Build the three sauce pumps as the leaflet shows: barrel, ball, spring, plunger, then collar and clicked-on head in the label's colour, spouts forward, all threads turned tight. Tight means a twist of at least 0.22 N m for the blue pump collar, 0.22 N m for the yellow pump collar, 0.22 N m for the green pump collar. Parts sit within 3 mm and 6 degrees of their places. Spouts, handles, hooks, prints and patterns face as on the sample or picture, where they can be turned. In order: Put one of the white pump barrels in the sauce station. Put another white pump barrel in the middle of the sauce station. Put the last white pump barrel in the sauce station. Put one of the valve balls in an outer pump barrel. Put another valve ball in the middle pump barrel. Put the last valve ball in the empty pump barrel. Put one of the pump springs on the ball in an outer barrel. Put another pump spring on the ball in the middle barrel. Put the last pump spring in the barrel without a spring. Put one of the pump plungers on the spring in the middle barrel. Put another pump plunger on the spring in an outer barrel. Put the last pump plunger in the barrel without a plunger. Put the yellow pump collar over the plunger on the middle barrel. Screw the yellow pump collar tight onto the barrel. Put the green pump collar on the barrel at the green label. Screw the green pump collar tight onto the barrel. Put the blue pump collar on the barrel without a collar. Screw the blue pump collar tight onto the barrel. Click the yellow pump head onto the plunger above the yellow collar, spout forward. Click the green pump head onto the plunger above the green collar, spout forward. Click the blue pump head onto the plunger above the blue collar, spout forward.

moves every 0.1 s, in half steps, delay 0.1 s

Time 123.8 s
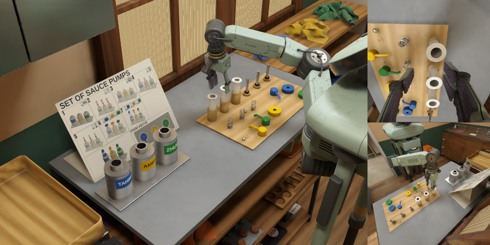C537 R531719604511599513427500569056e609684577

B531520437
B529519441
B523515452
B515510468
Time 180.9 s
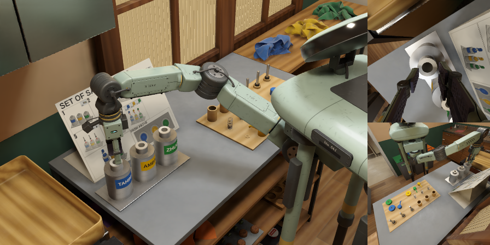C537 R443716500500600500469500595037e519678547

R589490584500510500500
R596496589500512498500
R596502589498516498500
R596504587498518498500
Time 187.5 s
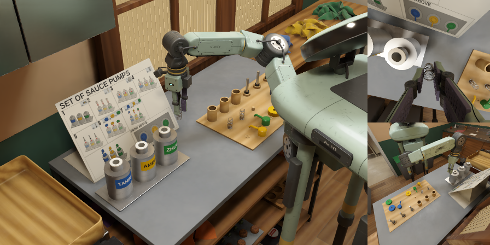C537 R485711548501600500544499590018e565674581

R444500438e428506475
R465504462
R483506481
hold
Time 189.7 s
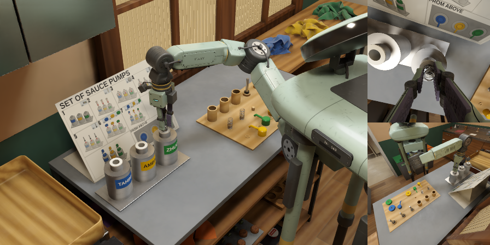C537 R477718538500600500544500590018e555677579

R500508500
hold
hold
hold
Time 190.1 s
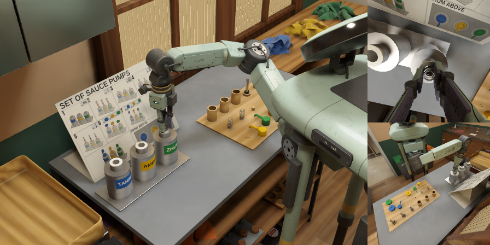C537 R477720538500600500544500590018e555678579

R500500500500500500518
R500498500
hold
hold
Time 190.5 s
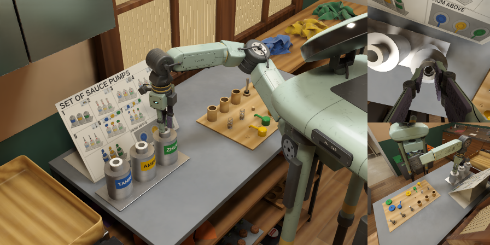C537 R477720538500600500544500590029e555678579

hold
hold
R504492502
R511476509
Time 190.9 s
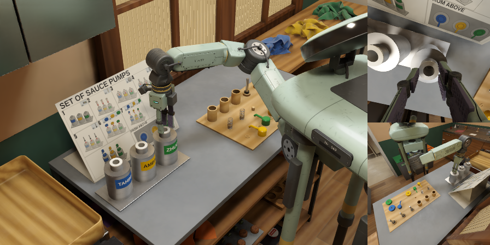C537 R477719538500600500544500590036e555678579

R532472526
R561484548
R584500566500498500500
R593512572500496500500
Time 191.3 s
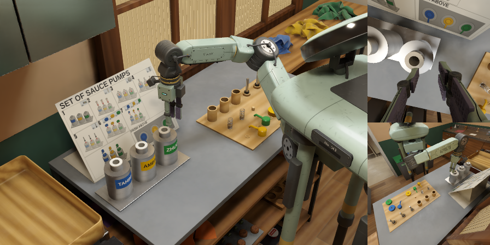C537 R488715547500600500543500590036e568677583

R597522575
R595526573500498498500e604540529
R595528573500496498500
R597532577e614532508
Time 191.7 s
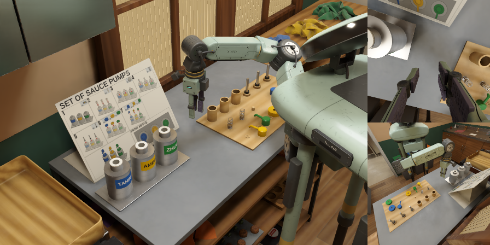C537 R508720562499600500541500591036e591685590

R595534575500498498500e619514492
R593534572500498498500e613518486
R595536575500496498500e616510474
R595536575e608514469
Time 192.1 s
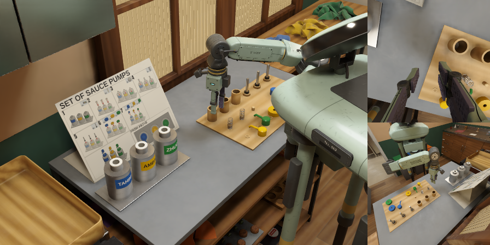C537 R528728578500600500539500592036e616689587

R593536572500498498500e601506461
R588536568500496500500e589506458
R578532561
R559524544
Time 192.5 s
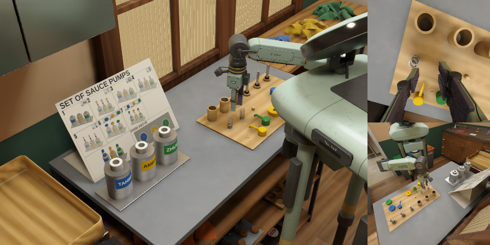C537 R547735592499600500537501593036e635692579

R534514526
R515506513
hold
hold
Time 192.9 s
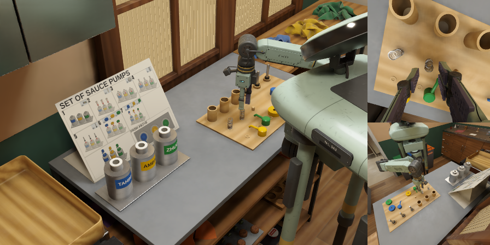C537 R551737596500600500537500593036e638694577

hold
R500520500
R500538500500498498500
R500542500
R500534500500500500500
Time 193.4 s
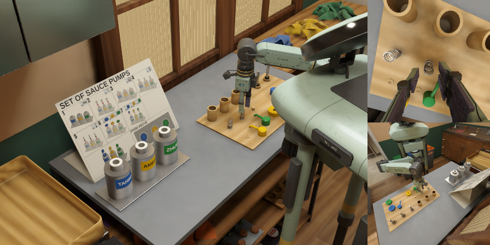C537 R551743596501600500537500593036e638696578

R500520500
R500508500
hold
hold
R500500500500500500478
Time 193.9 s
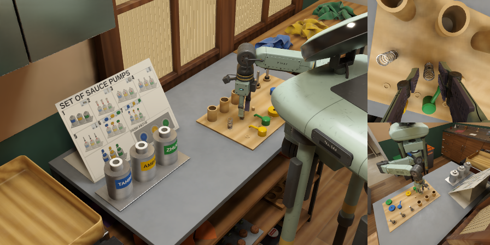C537 R551746596500600500537500593036e639698578

hold
hold
hold
hold
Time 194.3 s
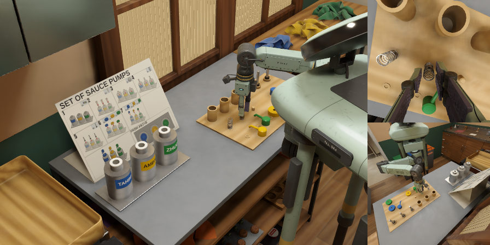C537 R551746596500600500537500593019e639698578

hold
hold
hold
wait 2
R500478500
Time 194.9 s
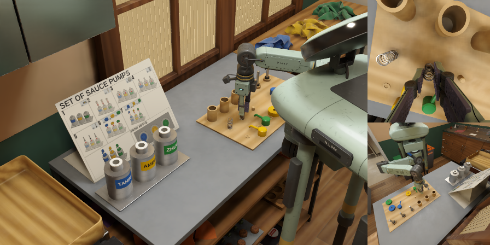C537 R551746596500600500537500593018e639698578

R496456496
R483440481
R467434462
R446434442
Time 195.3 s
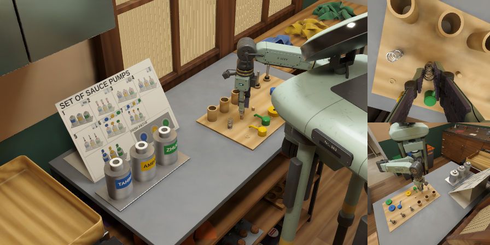C537 R549737593500600500537500593018e635691578

R431438425
R421448416
R419454416
R417460418
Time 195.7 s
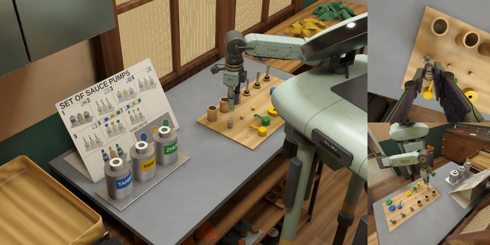C537 R535724578501600501537499593018e621680581

R413464418e398478523
R411468418e388488522
R411472420e380500520
R409472420e381490506
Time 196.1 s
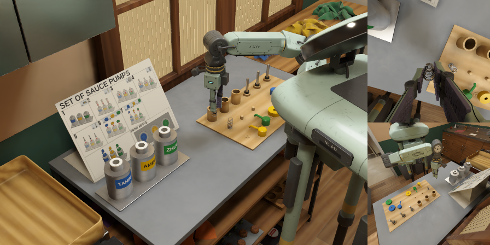C537 R517717561501600500537499593018e598675585

R405474419e374494499
R405478423e374496489
R405480425e381490476
R403482427e378500470
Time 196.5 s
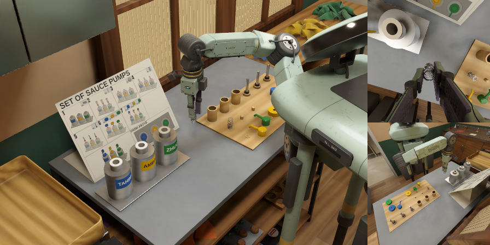C537 R497711544501600500537500593018e571673582

R401484429e378508464
R398490431e385502450
R396494431
R400500435
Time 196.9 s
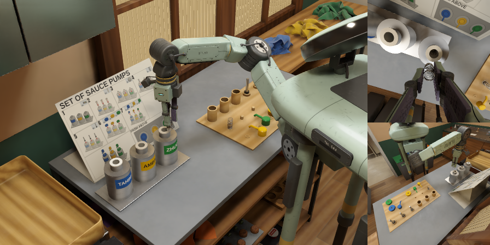C537 R476708529501600500537499593018e546673572

R410506444
R434516461
R461522479
R482516495
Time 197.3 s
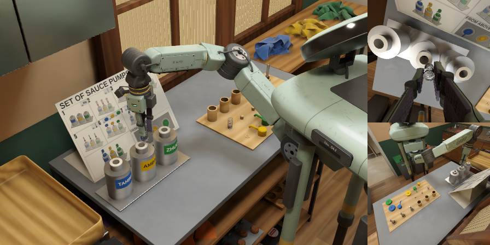C537 R460710518501600500537499593018e534674562

hold
hold
hold
hold
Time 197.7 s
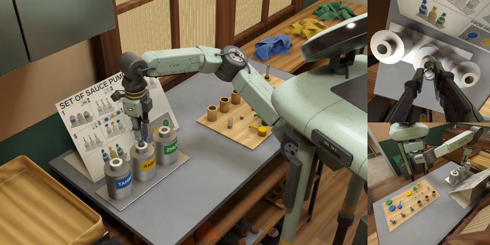C537 R458712518500600500537500593018e533675562

R500502500
R500506498
R498510498
R498510498
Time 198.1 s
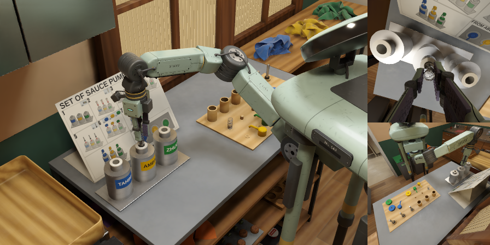C537 R458713518500600500537500593018e533675562

R500510500
R500510500
R500512500
R500512500
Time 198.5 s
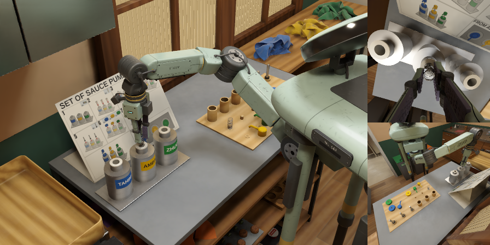C537 R458715517500600500537500593018e533676563

R500510500
R500510500
R500510500
R500510500
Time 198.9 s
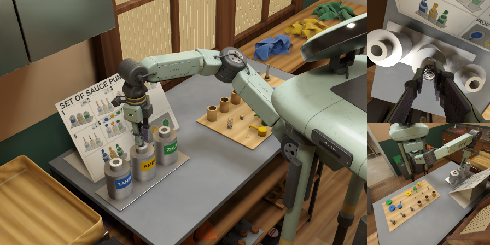C537 R458717517500600500537500593018e533677563

R500510500
R500512500
R500510500
R500506500
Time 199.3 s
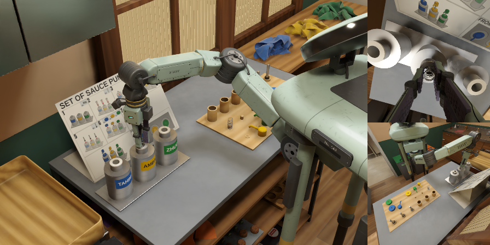C537 R458719517500600500537500593018e533678564

hold
hold
hold
R500500500500500500518
hold
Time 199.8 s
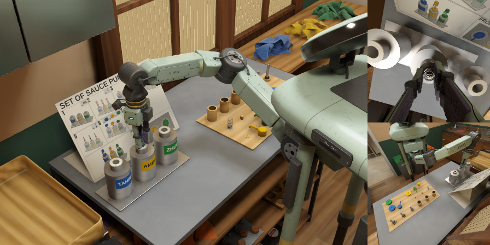C537 R458720517500600500537500593019e533678564

hold
hold
hold
hold
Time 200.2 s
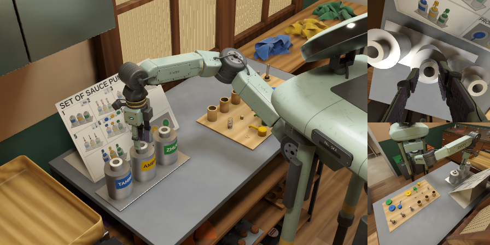C537 R458720517500600500537500593036e533678564

R506490502
R517474509
R543468523
R577478543
R600496559
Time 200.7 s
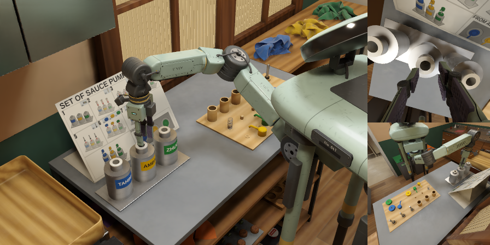C537 R464715521500600500537500593036e541675569

R612508570e607510571
R613516574e612522568
R611520576e616528560
R609524580e619534552
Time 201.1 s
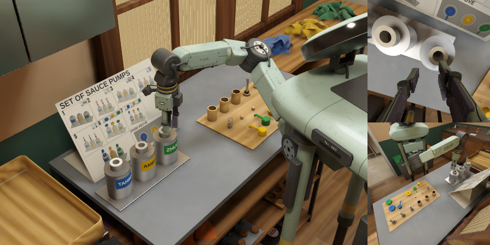C537 R487717535499600500537500593036e565678583

R607528579
R604532585
R598532585e627532517
R596532587e632520501
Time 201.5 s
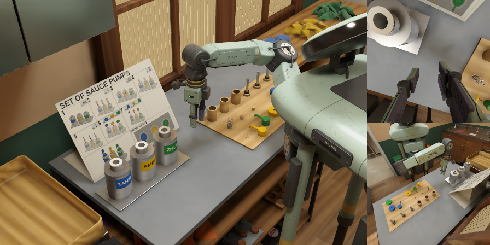C537 R509723552499600500537500593036e591686590

R594536589e629524493
R592538590e626518480
R586542590e614514472
R571540575e594500466
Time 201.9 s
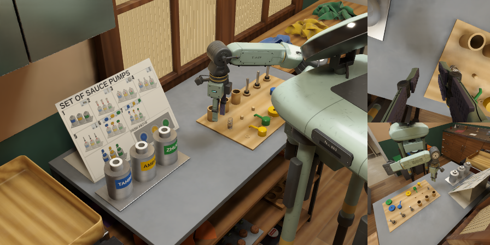C537 R529730571500600500537500593036e618691586

R550536556e564500474
R530526534e535502484
R513514515
hold
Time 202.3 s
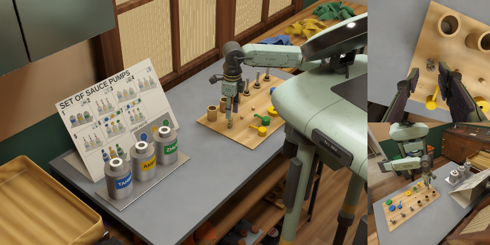C537 R538737581500600500537500593036e627691583

R498498500
hold
R500510500
R500530500
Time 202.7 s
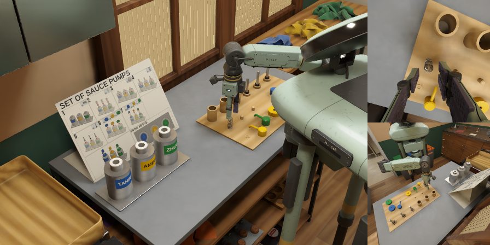C537 R538737581500600500537500593036e627691583

R500542500
R500538500
R500526500
R500512500
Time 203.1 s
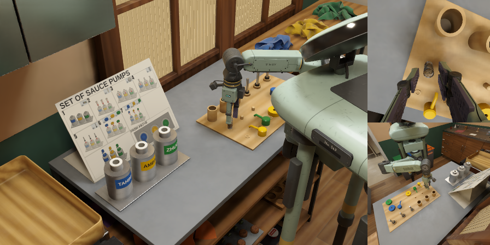C537 R538745581500600500537500593036e628695584

hold
hold
R500500500500500500479
hold
hold
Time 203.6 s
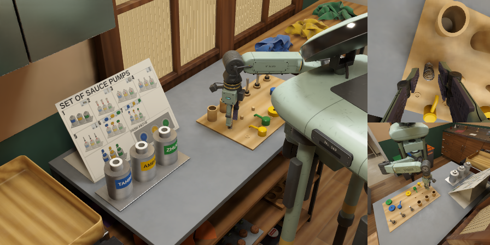C537 R538746581500600500537500593034e628695584

hold
hold
hold
hold
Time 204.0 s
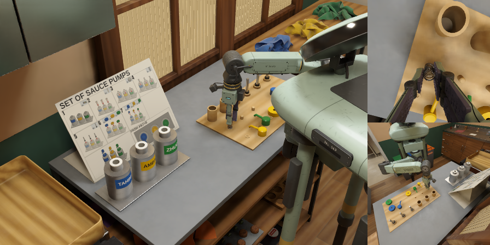C537 R538746581500600500537500593018e628695584

R500500500500500500496
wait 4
R500480498
R497458492
R482446469
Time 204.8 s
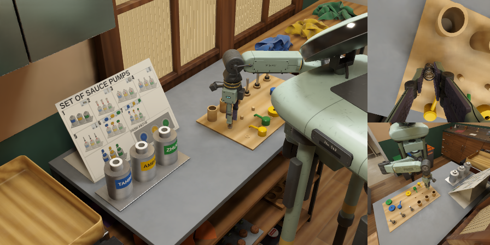C537 R538741581500600500537500593018e627693583

R462448443
R445450420
R436454405
R431460401e405462514
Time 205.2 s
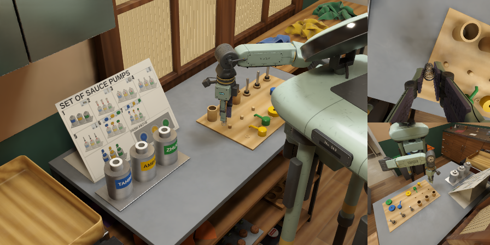C537 R528731565501600501537499593018e615682584

R423464401e386480518
R418466402e379480510
R416470406e369490505
R414470410e370490495
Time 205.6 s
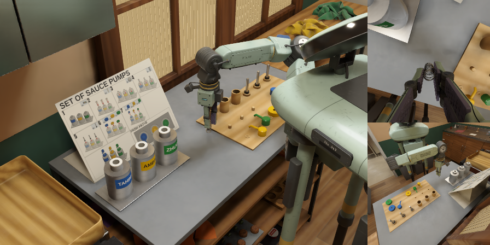C537 R511723545501600501537499593018e589678586

R410474414e363502487
R406474413e366494471
R401474417e372490459
R399476421e373502451
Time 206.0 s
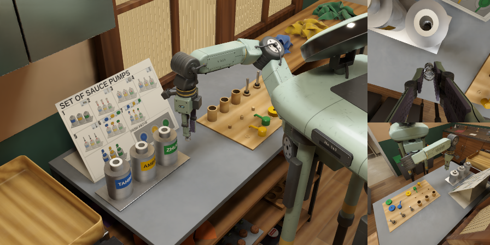C537 R492718527501600500537499593018e561676581

R397478423e378506444
R393482429e388498430
R390480434
R390482436
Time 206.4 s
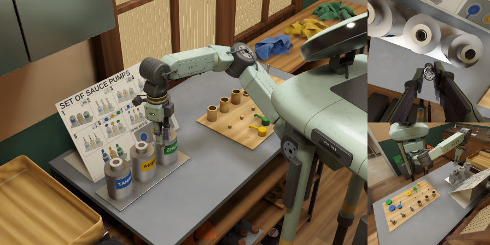C537 R470713511502600500537499593018e537676566

R386484440
R387490446
R399494457
R422500471
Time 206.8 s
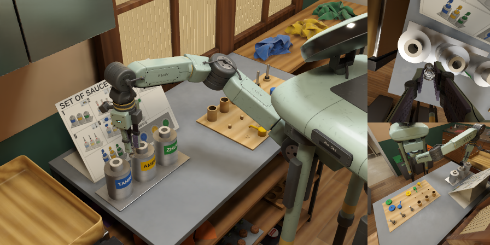C537 R447711499502600500537499593018e519676546

R445506482
R472508494
R490504501
hold
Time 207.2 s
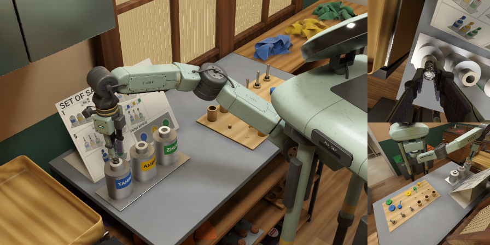C537 R440712497500600500537500593018e515678539

hold
hold
R500504502
R500508502
R498512502
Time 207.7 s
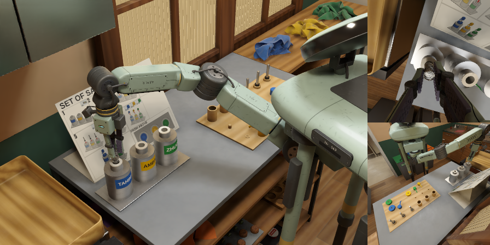C537 R440712497500600500537500593018e515678539

R498510502
R500512502
R500512500
R500512500
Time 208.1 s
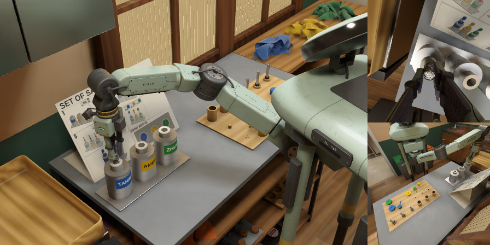C537 R440715497500600500537500593018e515679540

R500510500
R500510502
R500510500
R500512500
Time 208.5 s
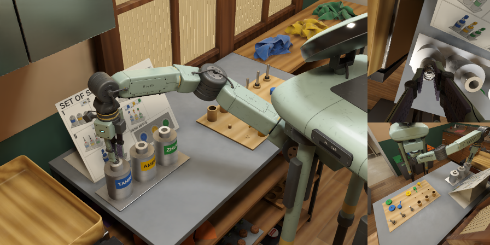C537 R440717497500600500537500593018e515680541

R500512500
R500512500
R500510500
hold
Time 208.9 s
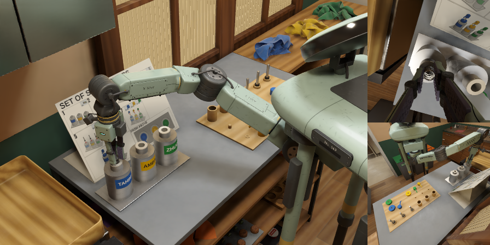C537 R440719497500600500537500593018e515681542

R500502500
hold
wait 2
R500500500500500500518
R500498500
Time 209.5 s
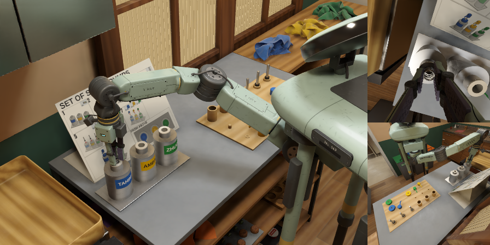C537 R440720497500600500537500593019e515681542

hold
hold
hold
hold
